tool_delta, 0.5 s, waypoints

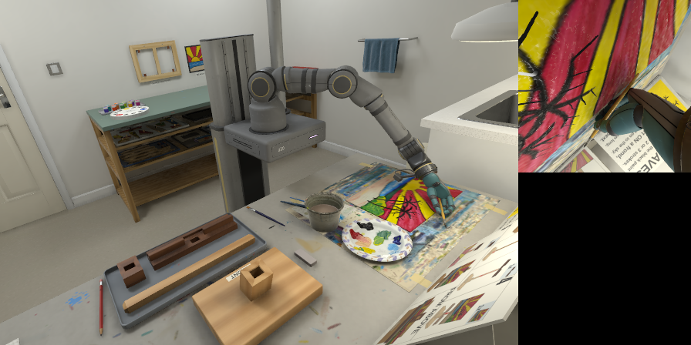R 482 535 709, -34 36 -87, 87 47 -14, 0, tips 13 35 105, 17 44 105, 3 46 106. Base. Camera 551, -4 45 89, 100 10 0

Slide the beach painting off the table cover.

R531470475510505505500t499505498i500498499m501495497 B500500500
